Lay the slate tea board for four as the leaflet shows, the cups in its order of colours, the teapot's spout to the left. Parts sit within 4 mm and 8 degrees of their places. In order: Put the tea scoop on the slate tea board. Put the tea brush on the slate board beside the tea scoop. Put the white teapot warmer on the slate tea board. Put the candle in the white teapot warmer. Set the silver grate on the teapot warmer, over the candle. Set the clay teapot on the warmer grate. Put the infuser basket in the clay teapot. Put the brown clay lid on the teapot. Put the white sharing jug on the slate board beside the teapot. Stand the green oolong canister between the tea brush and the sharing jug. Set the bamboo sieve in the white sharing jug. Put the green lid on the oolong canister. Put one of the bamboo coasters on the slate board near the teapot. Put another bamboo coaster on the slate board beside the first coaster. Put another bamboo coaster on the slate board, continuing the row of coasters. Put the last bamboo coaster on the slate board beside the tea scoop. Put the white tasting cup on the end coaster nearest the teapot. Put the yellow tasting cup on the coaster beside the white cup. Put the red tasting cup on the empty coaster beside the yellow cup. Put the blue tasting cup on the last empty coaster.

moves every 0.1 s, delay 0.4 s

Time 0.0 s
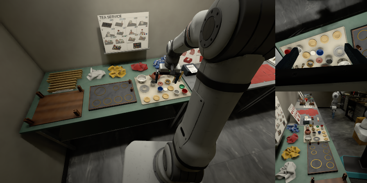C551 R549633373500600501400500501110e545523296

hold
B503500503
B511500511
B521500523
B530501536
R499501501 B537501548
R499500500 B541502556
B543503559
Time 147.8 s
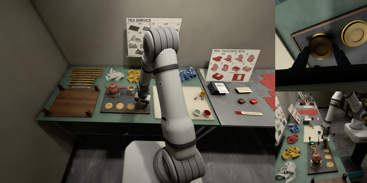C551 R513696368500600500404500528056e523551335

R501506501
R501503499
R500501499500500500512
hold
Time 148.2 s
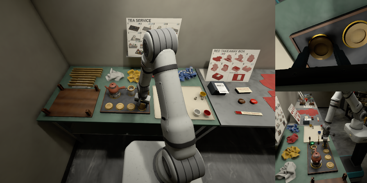C551 R513697368500600500404500527056e522553337

hold
R500500500
hold
hold
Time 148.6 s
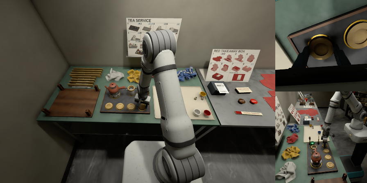C551 R513700369500600500404500527059e522554338

R502486500500501500500
R505472500500502500495
R517464498500504500500
R530464496500504500500
R542474494500504500500
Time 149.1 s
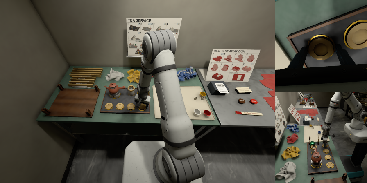C551 R513699368500600500404501527068e522554338

R549485493500505500500
R553494493499505500500
R554499493499504500500
R554501493500504499500
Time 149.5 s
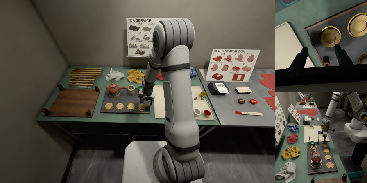C551 R523684368500600500405500532063e529543329

R554502493500504499500
R555502493500504499500
R555502494500504500500
R555503494500504500500
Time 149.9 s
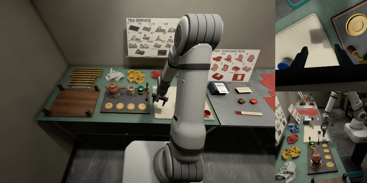C551 R546682365499600500408499539063e544539326

R555503493500504499500
R554503493500505499500
R554502494500505499500
R555503494500504499500
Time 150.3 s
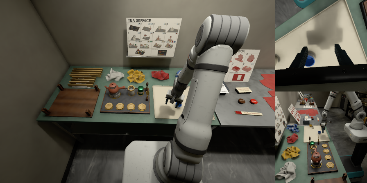C551 R570683362499600500410499544063e558540325

R555505493500504499500
R553508493500504500500
R549510494500504500500
R536514496500504499500
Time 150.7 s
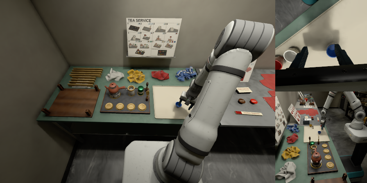C551 R594684359499600500414499550063e573542322

R521516498500504499500
R509510499
R503503500500501499500
hold
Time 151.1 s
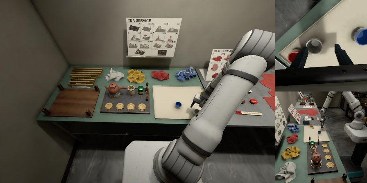C551 R616688357499600500417499556063e587547320

hold
R499513500
R499524499
R500521500
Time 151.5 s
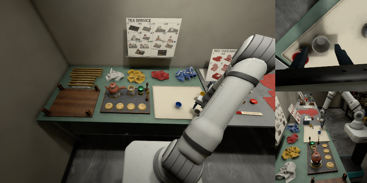C551 R620691356500600500419500558063e591551322

R500510500
hold
R500500499
R500500500500501500477
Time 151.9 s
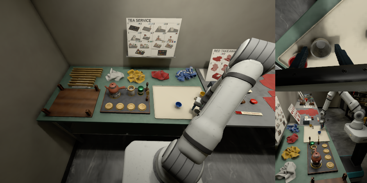C551 R620698356500600500419500558063e593555324

R500500500
hold
hold
hold
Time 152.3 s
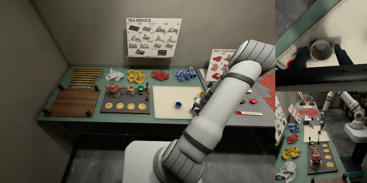C551 R620699356500600500419500558063e594557325

hold
hold
R500500500500500500492
hold
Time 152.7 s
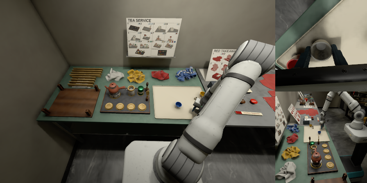C551 R620699356500600500419500559047e594557325

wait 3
R497488500
R491477500
R476473502
R460477504
R450483505
R446489504
R445493504
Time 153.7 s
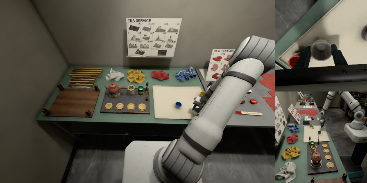C551 R618694356500600500419500559047e591553323

R445496504
R445498505
R444498505499499501500
R444499505
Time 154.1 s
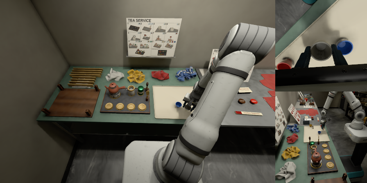C551 R595686358501600500419500559047e577544323

R445499505
R445499505
R444499505
R444500505
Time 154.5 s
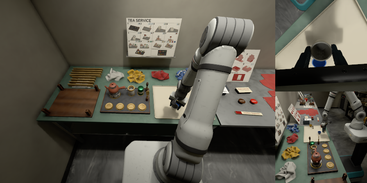C551 R570685360500600499419501558047e563541325

R444500505
R444499505
R444499506
R444500506
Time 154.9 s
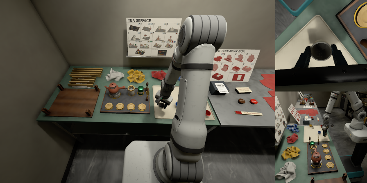C551 R546685361500600499419501558047e547540327

R444500506
R444499506
R444499505500500500500
R444500505
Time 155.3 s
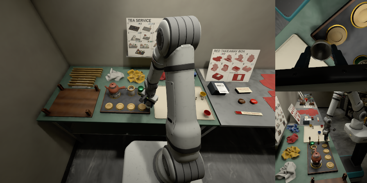C551 R522685363500600499419501558047e532541327

R444500506
R444500506
R444500505
R444501505
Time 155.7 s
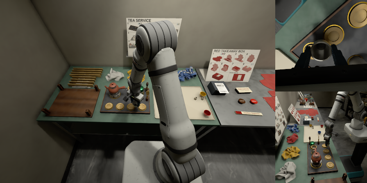C551 R500684365500600499419501558047e517544325

R445503505
R446505505
R449508505
R461511504
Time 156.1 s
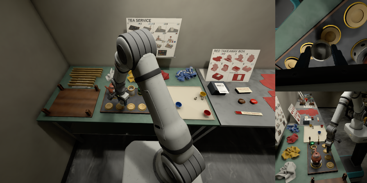C551 R472684367501600499419501558047e504549324

R476513502
R490508501
hold
R500499500
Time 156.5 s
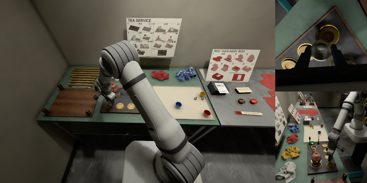C551 R450687369500600499419501558047e491557324

hold
R500501500
R501504500
R501508500
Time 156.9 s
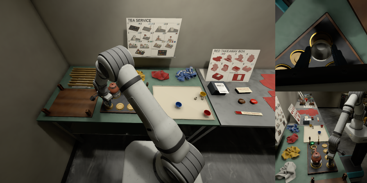C551 R445690369500600499419500558047e487562325

R501508501501500500500
R500507501
R500504499
R500502499500500500513
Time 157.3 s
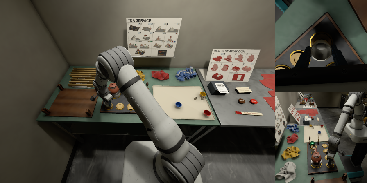C551 R446691369500600499419500558047e487562325

hold
hold
hold
hold
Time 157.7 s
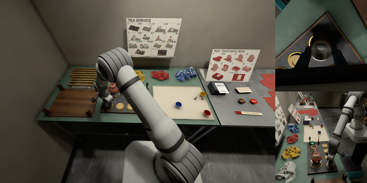C551 R446694369500600500419500558047e486564326

hold
R501485500
R505471500500500500503
R516461500
R528460499
R539466499
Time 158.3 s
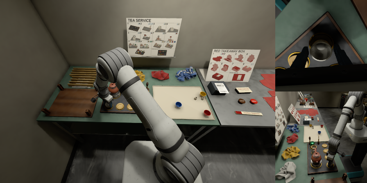C551 R446694369500600500419500558060e486564326

R548476499499499500500
R553485500
R554492500
R555497500500499499500
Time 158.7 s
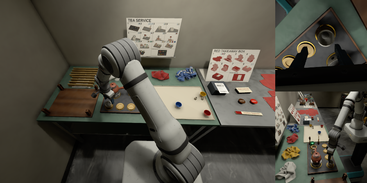C551 R450681369500600500419500558063e494553321

R555499500
R556501500
R556503501500499500500
R555504502
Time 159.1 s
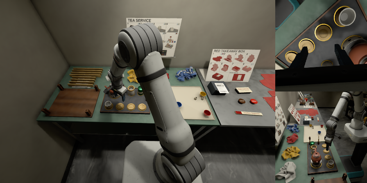C551 R472672369499600500418499558063e508542319

R555504502
R555504503
R555504503
R555504505500499499500
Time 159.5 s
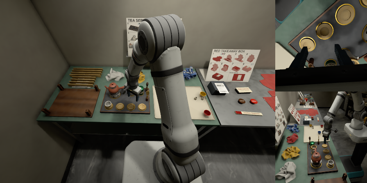C551 R499672370499600500417499556063e520538320

R555505505
R555505506
R555505507
R554505508500499500500
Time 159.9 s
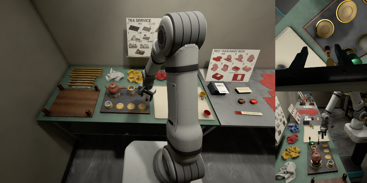C551 R520674371499600500417499556063e533537322

R554504509
R554504510
R554505511
R554505512500499499500
